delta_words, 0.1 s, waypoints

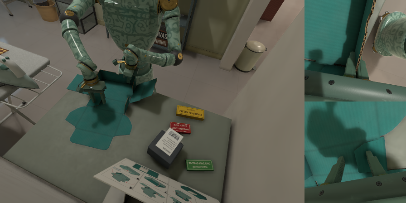R -247 725 554, 13 97 -21, -97 17 19, 50. L -97 717 712, -13 99 5, 22 -2 98, 2. Base. Camera 1532, 5 79 61, 100 -6 0

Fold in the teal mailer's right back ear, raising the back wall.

R right 1 down 2 away 1 tipright 1 close 1 L down 3 away 1 tipaway 0 close 2 B500500500
